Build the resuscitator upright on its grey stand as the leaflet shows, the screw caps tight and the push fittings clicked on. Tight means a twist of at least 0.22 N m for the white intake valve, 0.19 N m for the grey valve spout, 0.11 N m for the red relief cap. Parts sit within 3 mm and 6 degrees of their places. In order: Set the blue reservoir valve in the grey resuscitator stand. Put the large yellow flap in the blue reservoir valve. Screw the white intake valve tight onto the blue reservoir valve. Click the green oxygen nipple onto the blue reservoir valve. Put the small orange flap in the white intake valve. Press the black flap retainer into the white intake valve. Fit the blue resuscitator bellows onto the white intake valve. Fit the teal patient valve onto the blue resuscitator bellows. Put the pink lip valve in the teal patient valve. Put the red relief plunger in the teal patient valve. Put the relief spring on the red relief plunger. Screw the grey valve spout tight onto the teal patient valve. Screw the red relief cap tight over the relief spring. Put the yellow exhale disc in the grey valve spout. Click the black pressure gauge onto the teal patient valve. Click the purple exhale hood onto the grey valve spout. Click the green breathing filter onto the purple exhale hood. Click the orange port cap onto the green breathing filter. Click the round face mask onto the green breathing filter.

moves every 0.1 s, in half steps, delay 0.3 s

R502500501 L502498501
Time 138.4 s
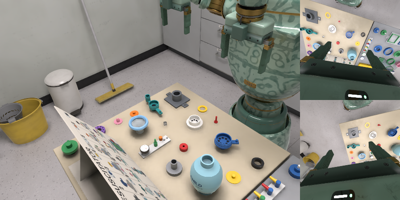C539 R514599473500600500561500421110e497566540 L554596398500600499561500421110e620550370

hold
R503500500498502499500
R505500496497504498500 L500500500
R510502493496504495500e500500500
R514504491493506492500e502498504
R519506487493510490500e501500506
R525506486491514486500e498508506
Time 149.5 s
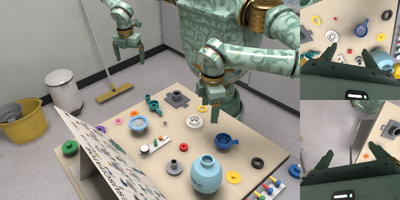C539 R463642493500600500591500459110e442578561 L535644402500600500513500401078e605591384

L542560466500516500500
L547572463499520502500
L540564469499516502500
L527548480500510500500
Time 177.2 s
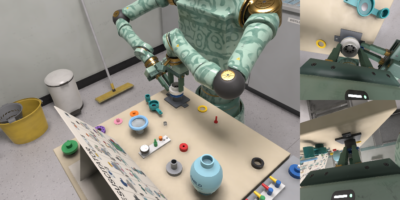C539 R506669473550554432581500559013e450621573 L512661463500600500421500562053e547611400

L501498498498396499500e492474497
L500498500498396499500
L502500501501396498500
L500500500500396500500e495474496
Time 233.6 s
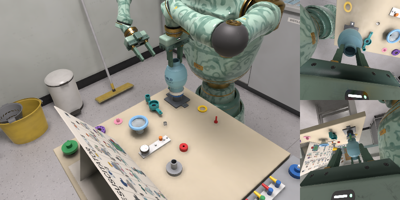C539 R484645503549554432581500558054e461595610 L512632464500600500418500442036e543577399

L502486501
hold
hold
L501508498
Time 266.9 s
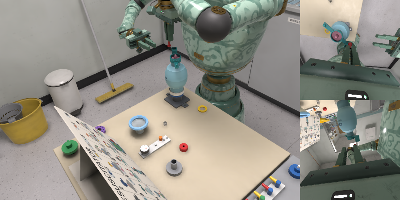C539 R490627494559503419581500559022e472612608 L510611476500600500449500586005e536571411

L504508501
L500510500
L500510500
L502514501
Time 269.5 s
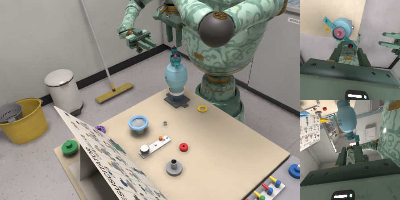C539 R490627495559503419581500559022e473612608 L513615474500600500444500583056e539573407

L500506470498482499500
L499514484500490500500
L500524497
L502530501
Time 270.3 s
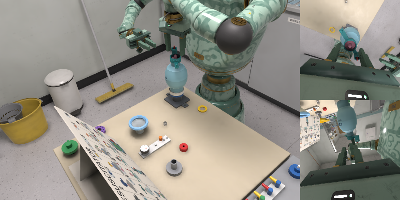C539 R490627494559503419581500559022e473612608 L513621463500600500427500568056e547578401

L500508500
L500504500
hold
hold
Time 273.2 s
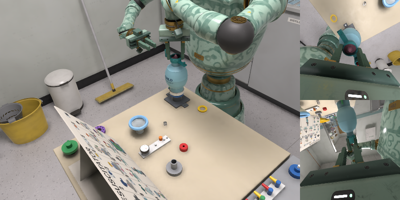C539 R490627494559503419581500559022e472612608 L512625463500600500401500512043e547574400

hold
hold
L503498500
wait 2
L502498501
hold
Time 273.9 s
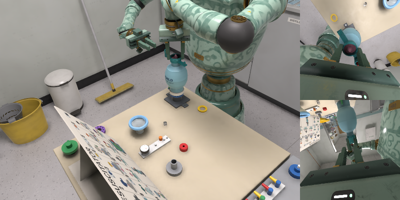C539 R490627494559503419581500559022e472612608 L513625463500600500401500512043e548574400

L502498501498500499511
hold
L500498500500500500500
hold
L500496500
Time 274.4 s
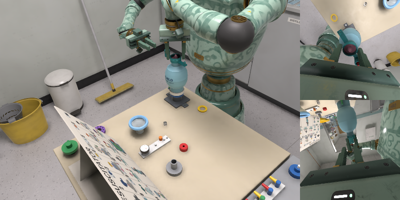C539 R490627494559503419581500559022e472612608 L513625463500600500401500512054e547574400

L502488501
L502478501
L502470501
L497466488
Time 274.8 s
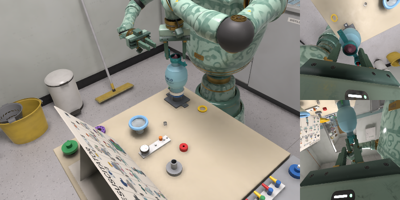C539 R490627494559503419581500559022e472612608 L513625463500600500401500512054e547573400

L488466469
L478484445500500500497
L468510422
L468546422e534560478
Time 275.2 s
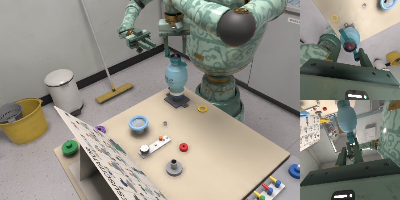C539 R490627494559503419581500559022e472612608 L512618462500600500401500512054e549568399

L473582436499500502497
L479604447
L478610452499500502497
L478612452
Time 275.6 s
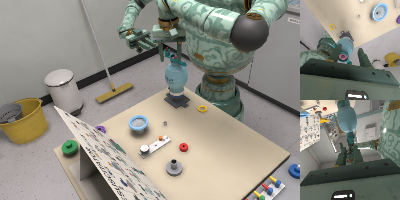C539 R490627494559503419581500559022e473612608 L506623446501600501401501513048e556579395

L480610453499500502497
L481608454
L482600457499500502497
L484584464
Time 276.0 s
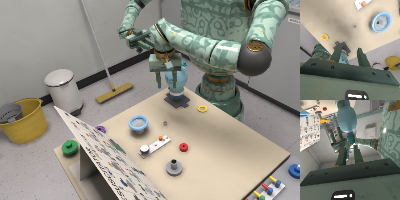C539 R490627494559503419581500559022e473612608 L501650434501600500401501513042e561596396

L487564473499500504497
L492538484
L498516493499500502497
hold
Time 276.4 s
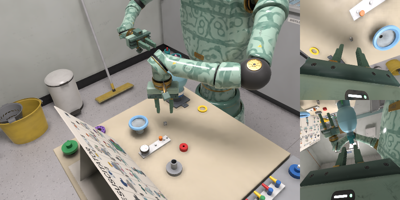C539 R490627494559503419581500559022e473612608 L498667427501600500401501513036e564607399

L499500502500500500497
hold
hold
hold
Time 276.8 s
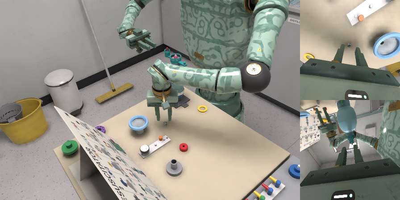C539 R490627494559503419581500559022e473612608 L497670425501600500401501513030e564608399

L505508504499500502500
L508518506
L506522505500500500497e508520506
L503522502
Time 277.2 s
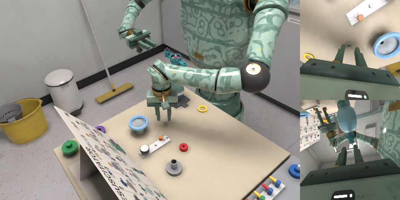C539 R490627494559503419581500559022e473612608 L498672426500600500401500513030e564609399

L502516501
L500508500
hold
hold
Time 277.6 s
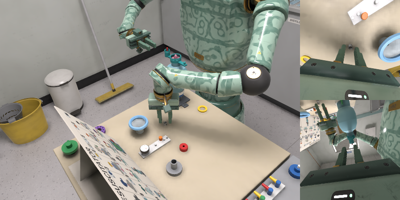C539 R490627494559503419581500559022e473612608 L498676426500600500401500513027e565612401

L500498500499500502497
hold
L502500501500500500500
L502500501500500500497
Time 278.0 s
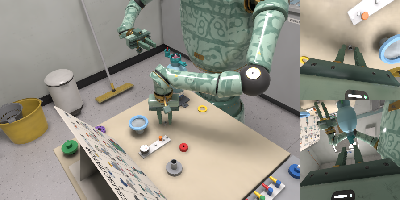C539 R490627494559503419581500559022e473612608 L498676426500600500401500513027e565612401

hold
L500498500500500500497
hold
L500498500500500500497
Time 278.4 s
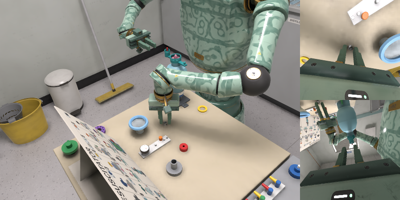C539 R490627494559503419581500559022e473612608 L498676426500600500401500513018e565613401

hold
L500500500500500500497
hold
L502500501500500500497
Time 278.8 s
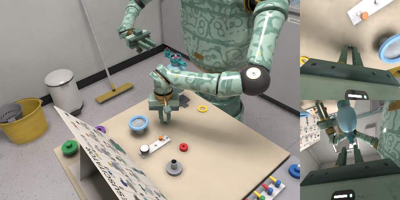C539 R490627494559503419581500559022e473612608 L498676426500600500401500513015e565612401

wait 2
L500498500500500500497
L500492500
L500486500
L502480501
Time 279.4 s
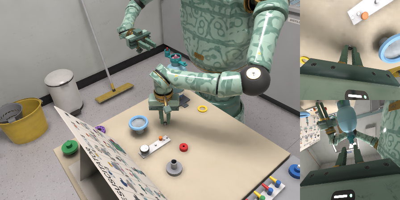C539 R490627494559503419581500559022e473612608 L498676426500600500401500513013e565612401

L502476501
hold
L501494498
hold
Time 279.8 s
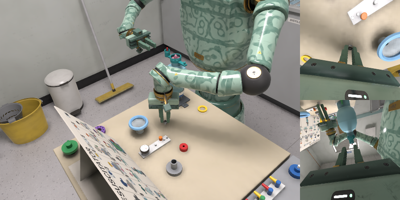C539 R490627494559503419581500559022e473612608 L498673426500600500401500513013e565610400

hold
L502476511
L504448522
L506420536501500498500
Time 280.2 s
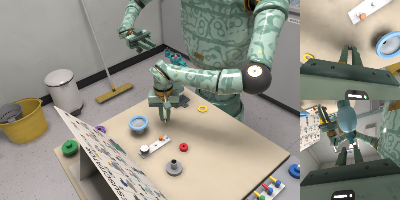C539 R490627494559503419581500559022e473612608 L498672426500600500401500513013e565610399

L509400546501498498500
L508390550
L510390551
L510390554501498498500
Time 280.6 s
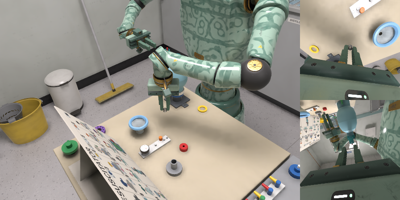C539 R490627494559503419581500559022e473612608 L499653434499600500401499512013e562601397

L511392560
L510396564500498497500
L511396567
L512410578501498498500e458420531
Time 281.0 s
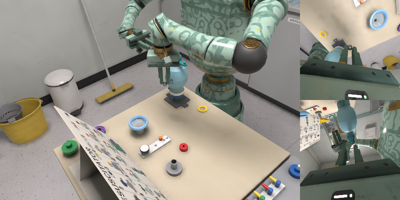C539 R490627494559503419581500559022e473612608 L501633444499600500401499511013e555584396

L514424589e451434544
L515450595501498498500e449448550
L513474591501496498500
L511498573
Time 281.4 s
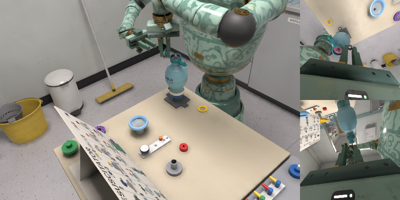C539 R490627494559503419581500559022e473612608 L503613461500600500400500509013e545567403

L510514551
L506512526
hold
hold
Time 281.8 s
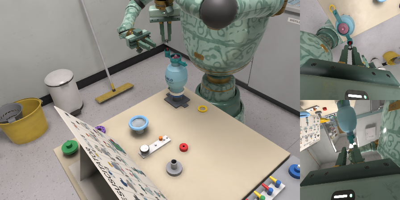C539 R490627494559503419581500559022e473612608 L505612477500600500400500507013e537562412

L500500500
hold
L500504490
L500510480499500502500
L500512483
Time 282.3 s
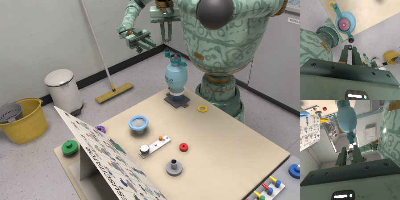C539 R490627494559503419581500559022e473612608 L505612477500600500400500507013e536562412

L500510493
L502508501
L502508501
L502508501
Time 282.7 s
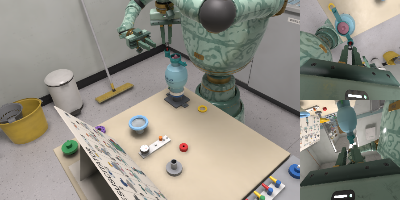C539 R490627494559503419581500559022e473612608 L505614474500600500400500507013e537564410

L501508498
hold
hold
hold
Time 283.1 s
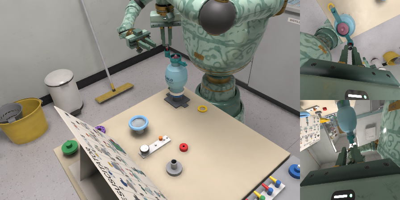C539 R490627494559503419581500559022e473612608 L505616475500600500400500507013e537565410

L502506501
L499514502
L500516500
L500516500
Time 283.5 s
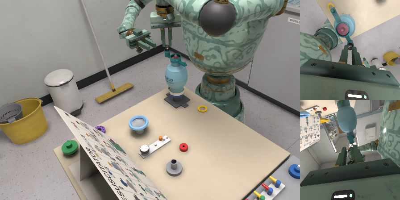C539 R490627494559503419581500559022e473612608 L505617475500600500400500507013e537566410

L502512501
L502506501
hold
hold
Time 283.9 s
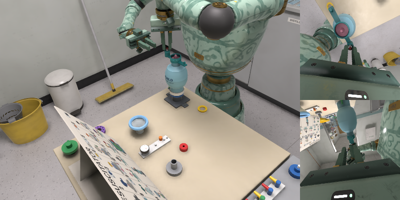C539 R490627494559503419581500559022e473612608 L505621475500600500400500508013e537569410

L500500500500500500507
hold
hold
hold
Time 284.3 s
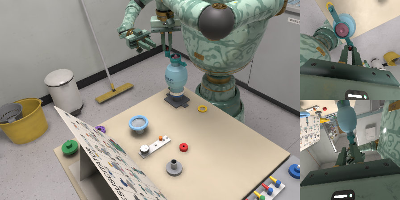C539 R490627494559503419581500559022e473612608 L505621475500600500400500507020e537569410

R505500496500500500520 L500498500
R520500475e504528481 L500492500
R537500453e510552463 L502482494
R545500441e508558451 L502470467
R544500443e501544451 L500462436500498500516
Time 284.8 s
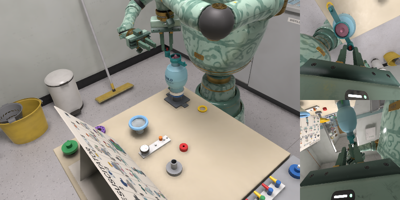C539 R491627494559503419581500559041e473614607 L505620475500600500400500507020e537568410

R527500463e498522469 L497478406
Re498506489 L496504390
R502500501 L497534389
L494552392
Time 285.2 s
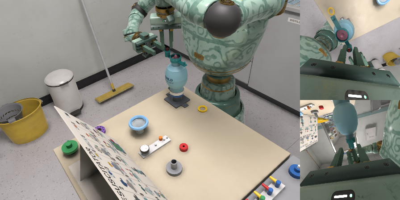C539 R500627482559503419581500559042e474623597 L505614465499600500400499507035e545566403

L495560395
L497562396499498502500e559566474
L495562395
L495562395
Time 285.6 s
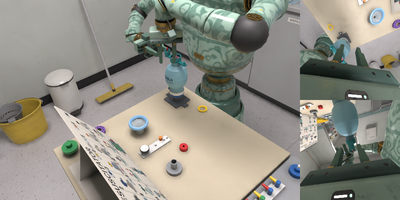C539 R500627481559503419581500559042e474623598 L504624439500600500400500507036e559577393

L496558393
L496554393
L495554395499498502500
L494556392
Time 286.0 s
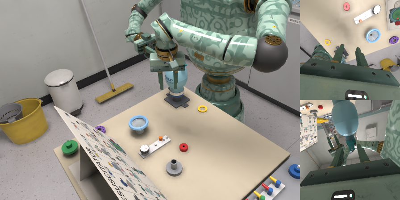C539 R500627481559503419581500559042e474623598 L503636419500600500400500506036e570589390

L493556394
L493558394
L495558402
L496556413
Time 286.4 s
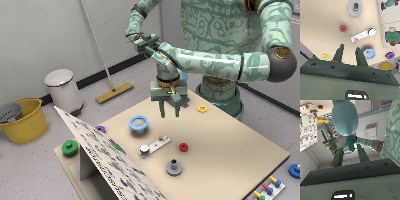C539 R500627481559503419581500559042e474623598 L503649393500600501400500505036e574596390

L495548435498498503500
L495536459
L497522480
hold
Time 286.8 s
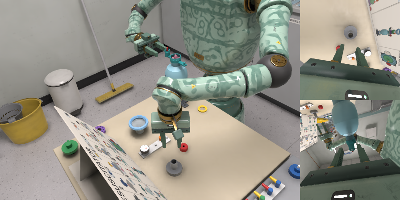C539 R500627481559503419581500559042e474623598 L502660374500600501400500505036e572601393

hold
hold
hold
hold
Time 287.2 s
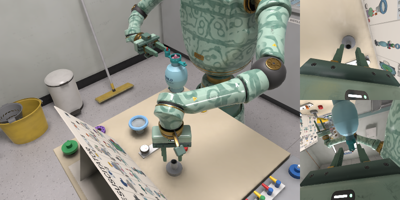C539 R500627481559503419581500559042e474623598 L502663372500600500400500504036e571602393

L497498500
hold
hold
L500500500
hold
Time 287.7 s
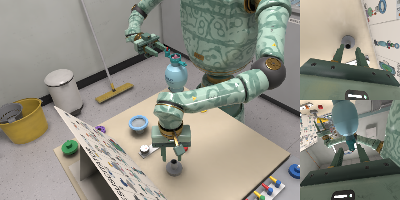C539 R500627481559503419581500559042e474623598 L501663372499600500400499504036e570602393

hold
R511500488 L508502506
R523502475 L513504509501500498500
R530502465 L511510505
R528502466 L506516502
R518500476 L502526501
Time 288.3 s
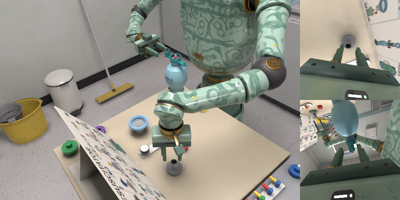C539 R503627478559503419581500559042e473625595 L503664373500600500400500504036e572602393

R509500487 L500534500
L500534500
L500532500
L500522500
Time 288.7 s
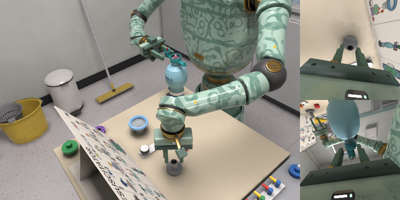C539 R506628473559503419581500559042e473628590 L503669373500600501400500504036e571605394

R500498500500498500460 L502510501497500500464
R502498501500498500460
R502498501500500500476 L500498500500500500500
L500498500
